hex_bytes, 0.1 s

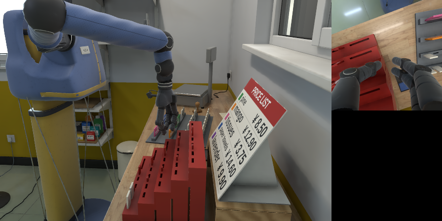R 1 427 1105, 3 100 5, 46 -6 88, 26, tips 0 -25 176, 15 23 178, -15 23 178. Base. Camera 586, 0 30 95, 100 1 0

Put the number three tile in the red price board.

7E58D181D809812720D44800800800800800800800800800800800800
